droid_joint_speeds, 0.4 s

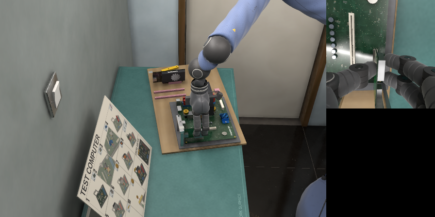R joints 121 4 -115 80 -66 37 67, 818 152 879, -2 11 -99, -20 97 11, 6, tips 0 -15 175, 15 13 177, -15 13 178. Torso joints 423. Base. Camera 830 1218 1939, 8 -74 -67, -100 -9 -3

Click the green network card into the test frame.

[-0.01, 0.03, 0.02, 0.04, 0.03, -0.06, 0.03, 1.00, 0.000, 0.025, -0.016, 0.000, -0.018, -0.010, 0.000, -0.020, -0.015, 0.000, 0.000, 0.000, 0.000]
